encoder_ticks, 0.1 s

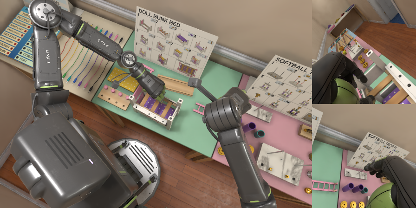R joints 113 38 -77 105 -99 97 -115, 478 -130 1206, 0 0 -100, 100 0 0, 96, tips 15 -12 123, 21 106 124, 4 106 125, -13 107 122, -28 104 102. L joints 129 47 -147 123 -4 15 89, 385 89 987, 10 -26 -96, -13 95 -28, 14, tips 15 -27 124, 15 -68 126, 6 -43 74, -10 -40 66, -22 -39 60. Torso joints 424. Base. Camera 191 -137 1829, 20 24 -95, 75 -66 -1
3338,2482,1175,3241,920,3155,738,96,15,-12,123,21,106,124,4,106,125,-13,107,122,-28,104,102,3513,2579,381,3446,2005,2221,3056,14,15,-27,124,15,-68,126,6,-43,74,-10,-40,66,-22,-39,60,424,0,0,2048

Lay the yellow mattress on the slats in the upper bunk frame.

3337,2483,1175,3244,919,3154,740,96,15,-12,123,21,106,124,4,106,125,-13,107,122,-28,104,102,3551,2635,376,3436,1880,2334,3114,38,15,-6,125,15,-88,126,6,-43,75,-10,-40,66,-21,-39,59,426,0,0,2048
